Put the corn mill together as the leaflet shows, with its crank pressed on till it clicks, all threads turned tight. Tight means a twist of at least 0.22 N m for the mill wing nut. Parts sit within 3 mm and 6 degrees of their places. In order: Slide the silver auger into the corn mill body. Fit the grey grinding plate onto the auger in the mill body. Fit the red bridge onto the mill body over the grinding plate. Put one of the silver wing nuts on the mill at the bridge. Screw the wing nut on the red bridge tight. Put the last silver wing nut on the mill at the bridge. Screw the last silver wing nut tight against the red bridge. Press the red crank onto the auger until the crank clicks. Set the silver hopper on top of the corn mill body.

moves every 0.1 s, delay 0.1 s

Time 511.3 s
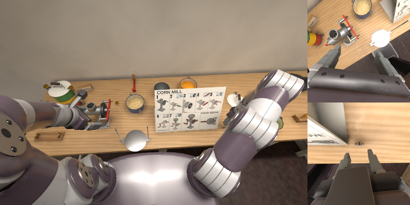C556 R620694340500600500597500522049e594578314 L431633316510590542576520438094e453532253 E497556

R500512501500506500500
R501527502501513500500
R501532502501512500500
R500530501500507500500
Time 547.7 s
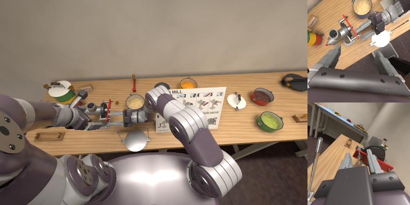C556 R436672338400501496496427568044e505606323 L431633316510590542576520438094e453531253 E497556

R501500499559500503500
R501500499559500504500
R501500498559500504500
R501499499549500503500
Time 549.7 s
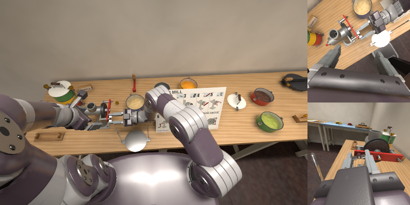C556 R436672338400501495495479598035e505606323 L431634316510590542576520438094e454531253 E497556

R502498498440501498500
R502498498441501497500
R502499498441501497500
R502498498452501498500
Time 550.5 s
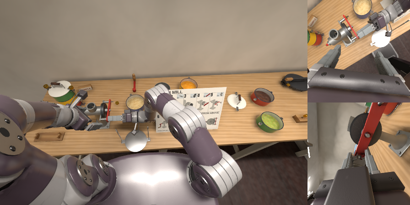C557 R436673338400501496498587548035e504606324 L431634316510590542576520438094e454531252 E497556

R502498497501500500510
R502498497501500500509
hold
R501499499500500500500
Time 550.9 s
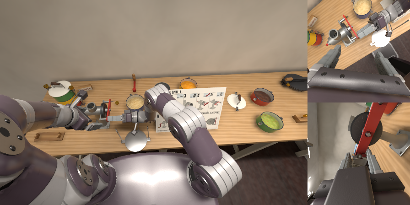C556 R436672338400501496498587549044e504606325 L431633316510590542576520438094e454531253 E497556

R500499500504500500500
R501499500524500501500
R501499499546500503500
R501499498557499503500e499500500
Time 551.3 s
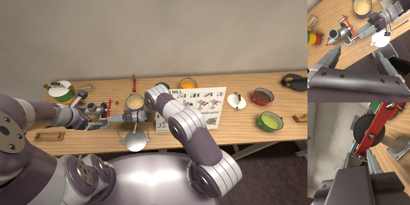C556 R436672339400501496498574568044e504606325 L431634316510590542576520438094e453531253 E497556

R501498498560499503500 Le502502498
R501499498560500503500
R501500498560500504500
R501499498559500503500
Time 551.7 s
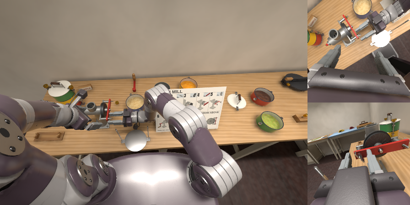C556 R436672338400501496496483598044e504606324 L431633316510590542576520438094e454531253 E497556

R502499498559500503500
R501499498560500503500
R501500499560499503500
R501500499560499503500
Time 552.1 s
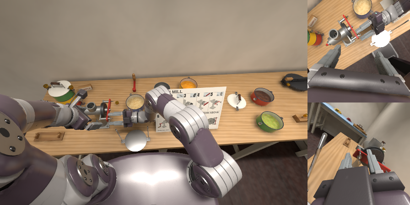C556 R436672338400501496497419559044e505606323 L431633316510590542576520438094e454531253 E497556

R501500499559500503500
R501500499559500504500
R501499499557500504500e500501500
R501500499545500503500
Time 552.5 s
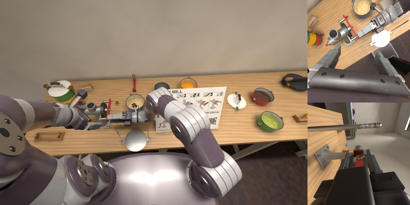C556 R436672338400500496501406467044e506607322 L431633316510590542576520438094e454531253 E497556

R501500499531500501478
R501499499516500501500
R501497499506499501500
hold
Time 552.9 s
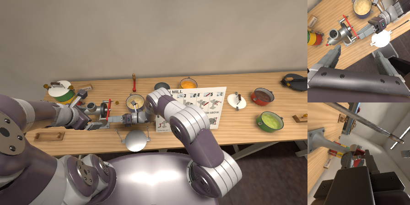C556 R436673338400501496502419441035e506608321 L431633316510590542576520438094e454531253 E497556

R501497499496500500500
R501497499476500499500
R501496499454501498500
R501497499443501498500
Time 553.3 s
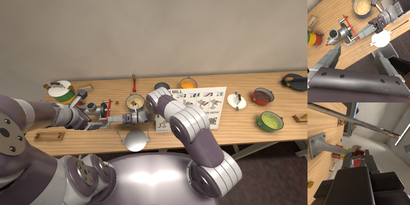C556 R436673338400501495501408461035e506607322 L431633316510590542576520438094e454531253 E497556

R501497499440501498500
R501497499441501497500
R501497499441501497500
R501498499440501497500
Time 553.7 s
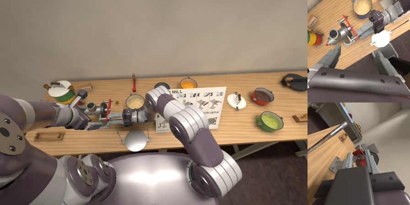C556 R436672338400501495497411546035e505606323 L431633316510590542576520438094e454531253 E497556

R501498499441501498500
R501499499441501498500
R501499499440501497500
R501499499440501497500
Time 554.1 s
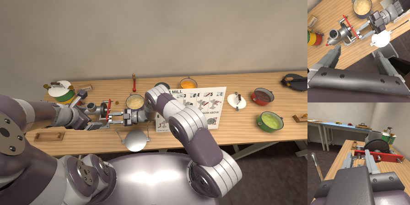C556 R436672338400501495495490599035e504606324 L431633316510590542576520438094e454531252 E497556

R502499498441501497500
R502499498440501497500
R502499498440501497500
R502499497441502497500
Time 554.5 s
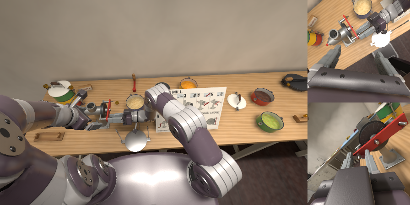C557 R436672338400501495497570572035e504606325 L431633316510590542576520438094e454531252 E497556

R502499497441501497500
R502499496445501497500
R502498497452500498500
R502498497471500499500
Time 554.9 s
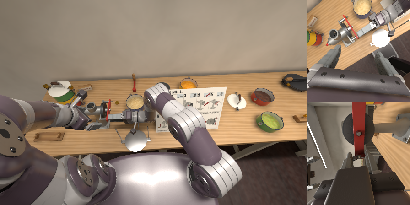C557 R436672338400501496501600509035e504606325 L431633316510590542576520438094e454531252 E497556

R501497498489500500500
R501497498
hold
R501497498500500501510
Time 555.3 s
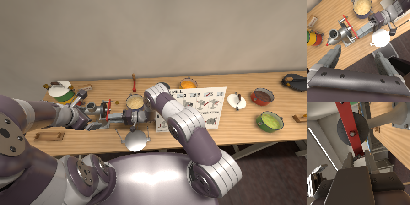C556 R436672339400501496502600491034e504606325 L431633316510590542576520438094e454531252 E497556

hold
hold
hold
R502500499504500500500
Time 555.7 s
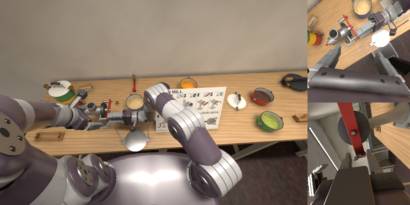C556 R436672339400500496501600491044e503606326 L431633316510590542576520438094e454531253 E497556

R501500500525499501500
R501499499543499502500
R501498499533500502500
R501498499515500501478
